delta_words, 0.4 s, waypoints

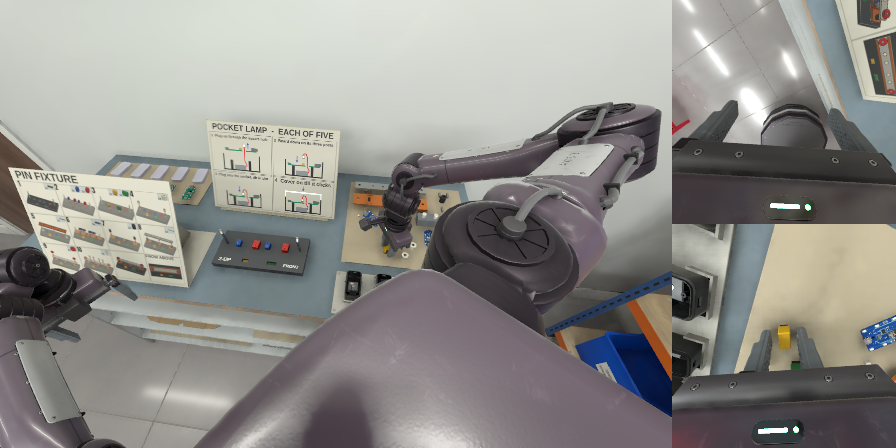R 157 651 417, 0 100 0, -33 0 95, 30. L -515 574 193, 0 100 0, 65 0 76, 110. Base. Head -49 52. Camera 681, 0 79 62, 100 0 0

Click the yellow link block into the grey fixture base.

R right 0 tipaway 0 close 30 L right 0 tipaway 0 B500500500
